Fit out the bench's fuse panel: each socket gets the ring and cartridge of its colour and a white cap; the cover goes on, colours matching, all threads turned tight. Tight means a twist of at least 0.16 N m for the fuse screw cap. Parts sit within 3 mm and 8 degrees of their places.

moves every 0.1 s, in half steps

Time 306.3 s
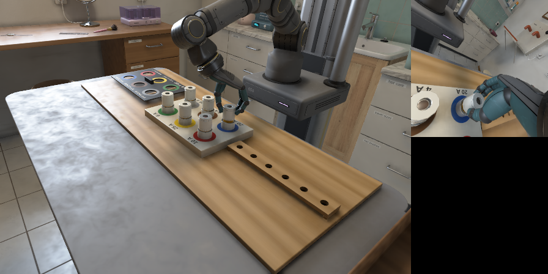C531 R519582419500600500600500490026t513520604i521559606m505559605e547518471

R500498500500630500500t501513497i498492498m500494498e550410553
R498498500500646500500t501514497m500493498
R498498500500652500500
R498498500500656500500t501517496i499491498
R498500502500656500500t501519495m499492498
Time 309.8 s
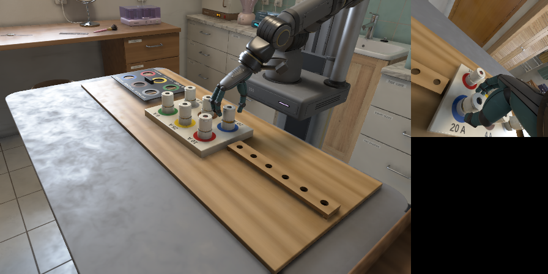C531 R519583419502600501408502461045t513510604i520568605m506568605e600508475

R498496500498374502500e327390607
R498488498496378503500
R496484498496378503500
R497482496494374503500
R497486496494368501500
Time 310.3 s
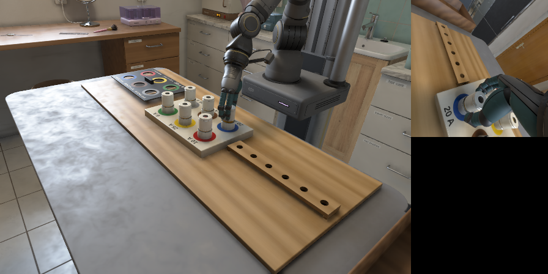C531 R519583419500600502466502406045t513510604i520568605m506568605e571493490

R497492496494362499500
R496496498496358498500
R496498499498356498500
R498500502498356498500
R498500504500356498500e430580433
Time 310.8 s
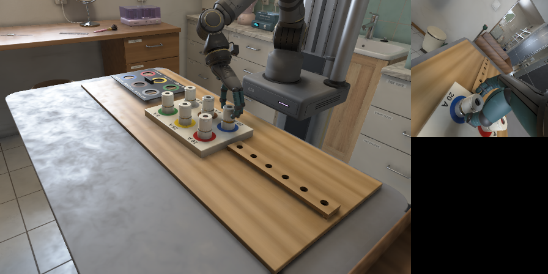C531 R519582418499600500555501416045t513510604i520568605m506568605e557501483

R498502504500356498500
R497502506500362498500t500505500i500495500m500495500
R499502504500376498500t500506500
R498500504500402498500m500495500
R498498504500438498500t500504500i500496500m500495500
